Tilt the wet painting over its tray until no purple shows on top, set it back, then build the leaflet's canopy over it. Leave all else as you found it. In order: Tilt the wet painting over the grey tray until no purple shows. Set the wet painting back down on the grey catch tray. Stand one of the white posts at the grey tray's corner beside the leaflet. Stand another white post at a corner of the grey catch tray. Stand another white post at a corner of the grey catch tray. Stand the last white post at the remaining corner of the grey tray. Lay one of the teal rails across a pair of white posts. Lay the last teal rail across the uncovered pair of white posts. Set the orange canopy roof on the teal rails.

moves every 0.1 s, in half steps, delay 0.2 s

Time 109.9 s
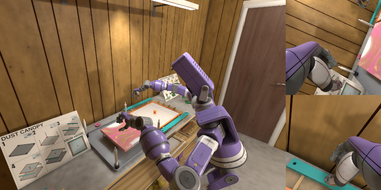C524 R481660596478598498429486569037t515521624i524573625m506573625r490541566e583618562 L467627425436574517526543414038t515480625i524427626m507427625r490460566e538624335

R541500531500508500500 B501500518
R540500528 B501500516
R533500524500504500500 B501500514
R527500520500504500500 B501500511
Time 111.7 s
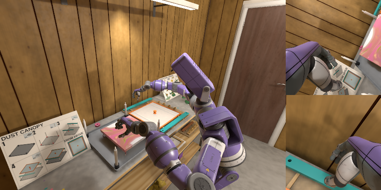C524 R485665604479598497429487569045t515517624i524577625m506577625r490541566e584616563 L468627412434574511534543416038t515480625i524427626m507427625r490460566e548624328

R532558562
R517558541
R509560524
R503554512
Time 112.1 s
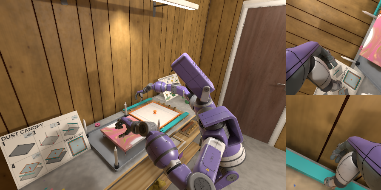C524 R492676616480598495429489570047t515515625i524578625m506578625r490541566e581620562 L468627412434574511534543416038t515480625i524427626m507427625r490460566e548624328

R503546505
R501534502
R500522500
R500510500
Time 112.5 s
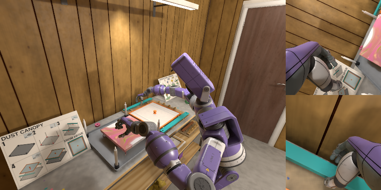C524 R492686618480598495429489570047t515515625i524578625m506578625r490541566e578624561 L468627412434574511534543416038t515480625i524427626m507427625r490460566e548624328

hold
hold
hold
R497500499502500490500t500506500i500496500m500495500
R496500500503502483500
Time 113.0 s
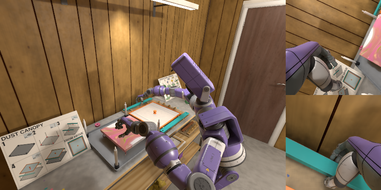C524 R492688618480598495429489570047t515515625i524578625m506578625r490541566e577625560 L468627412434574511534543416038t515480625i524427626m507427625r490460566e548624328

R495500498503502488500i500496500m500495500
Rt500505500i500496500m500495500
Rt500499500i500496500m501500500
Rt500501500i500501500m500499500
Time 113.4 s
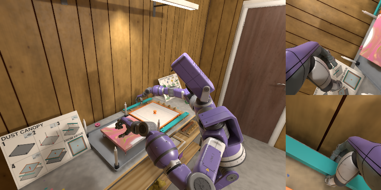C524 R492688618488599497429494570038t515520625i524574625m506574625r490541566e574625559 L468627411434574511534543416038t515480625i524427626m507427625r490460566e548624328

Rt500509498i499498500m500496499r500500499
Rt501519496i499494499m499492498r500500497
Rt502524494i499489498m499489497
R500498500m499489496r500500497
